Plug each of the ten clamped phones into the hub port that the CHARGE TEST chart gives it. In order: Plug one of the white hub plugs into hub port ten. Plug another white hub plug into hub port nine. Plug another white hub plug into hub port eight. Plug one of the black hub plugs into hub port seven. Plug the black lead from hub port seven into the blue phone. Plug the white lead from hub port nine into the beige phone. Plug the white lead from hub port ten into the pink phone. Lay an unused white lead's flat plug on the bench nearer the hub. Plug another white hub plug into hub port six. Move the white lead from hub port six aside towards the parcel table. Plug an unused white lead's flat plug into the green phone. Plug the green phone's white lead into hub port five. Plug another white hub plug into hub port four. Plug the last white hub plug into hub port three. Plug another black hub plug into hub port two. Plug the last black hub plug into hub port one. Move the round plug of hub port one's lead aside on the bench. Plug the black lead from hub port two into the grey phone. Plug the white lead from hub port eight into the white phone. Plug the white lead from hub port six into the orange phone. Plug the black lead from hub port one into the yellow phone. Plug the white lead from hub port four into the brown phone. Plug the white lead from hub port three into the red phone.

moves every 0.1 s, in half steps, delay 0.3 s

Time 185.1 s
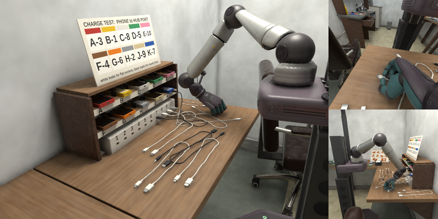C521 R563618537533587537575500434000t517536608i519556606m507544574r490540566l479539559e577506534

R506504499502520499500i500497501
R511504494501534502500t501503498i500501500m500500499
R516504491501544502500i500501500m500500497r500501498l500500498
R518504488500550500500r500500497
R517504486500554500500t500503499m500500497l501500497
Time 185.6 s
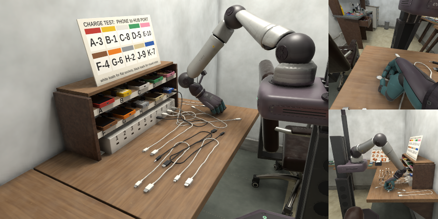C521 R564618537537586534568500427000t517534607i519552606m507543574r490540566l479539559e579507535

R516504484500554500500m500500497r500500497
R516504484500552500500
R515502485500546500500m500500498r500501498l500501499
R511502487500538500500
R508500489501524502500i499502502m499500500r500501500
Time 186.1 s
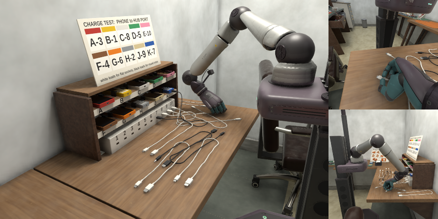C521 R567618534547586518535500406000t518534607i520552605m507544569r490540562l479539556e586509538

R505494493t500502499i499504502m500500502r500500502l500500502
R503488496500504500500t500496501i498510502r500499505l500499504
R501482497t500494501i498510501m500500502
R484472495500496500500t500495501m500500502r500500502
R462464489500488500500t500498499m500500502r500500501
